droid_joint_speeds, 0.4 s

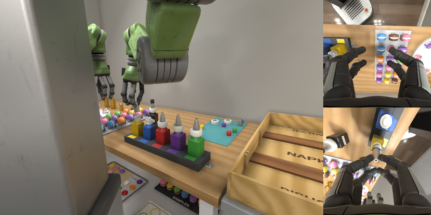R joints -21 -47 79 82 136 138 -13, 365 -52 1024, 5 17 -98, -96 26 0, 10, tips 19 -15 146, 18 11 146, -18 5 146, -18 -6 146. L joints -16 -27 78 65 108 161 -2, 434 100 1045, 0 0 -100, 58 81 0, 52, tips 19 34 146, 18 -34 146, -18 -34 146, -18 34 146. Torso joints 830. Base. Camera -285 -227 1170, 96 8 -25, 7 -100 -4

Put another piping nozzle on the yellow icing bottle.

[0.01, 0.00, 0.00, 0.00, 0.00, -0.01, -0.01, 1.00, 0.000, 0.000, 0.000, 0.000, 0.000, 0.000, 0.000, 0.000, 0.000, 0.000, 0.000, 0.000, 0.00, 0.00, 0.00, 0.00, 0.00, 0.00, 0.00, 0.58, 0.000, 0.000, 0.000, 0.000, 0.000, 0.000, 0.000, 0.000, 0.000, 0.000, 0.000, 0.000, 0.000, 0.000, 0.000, 0.000]
